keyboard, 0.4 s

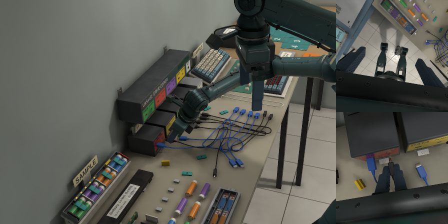R -50 866 1231, -47 86 21, 42 0 91, 11. L 149 450 800, 0 100 0, -6 0 100, 110. Base. Camera 915, -4 52 85, 100 7 0

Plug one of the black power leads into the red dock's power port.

R> a4 w2 x11
